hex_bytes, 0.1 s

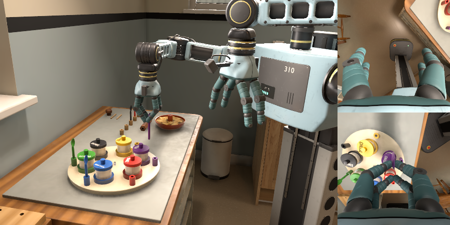R -65 361 985, 0 100 1, 98 0 -21, 0, tips 19 -9 131, 19 7 131, -19 5 130, -19 -6 130. L 161 226 670, 0 100 0, -46 0 89, 112, tips 19 66 131, 19 -66 131, -19 -66 131, -19 66 131. Base. Camera 561, 1 33 94, 100 -2 0

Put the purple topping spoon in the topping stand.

784851871800800800FFF800800800800800800800800800800800800800800800800800800000800800800800800800800800800800800800800800800
